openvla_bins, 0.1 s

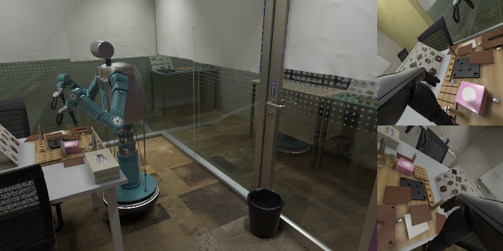R -999 -151 2091, 0 94 34, -32 32 -89, 96, tips 15 -12 123, 21 106 124, 4 106 125. L -755 -10 1685, 1 94 34, 97 7 -22, 96, tips 15 12 123, 21 -106 124, 4 -106 125. Base. Camera 1517, -2 -94 -34

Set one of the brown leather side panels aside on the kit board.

128 128 128 128 128 127 255 128 128 128 128 128 128 128 128 128 129 128 127 128 129 129 255 128 128 128 128 128 128 128 128 128 128 128 128
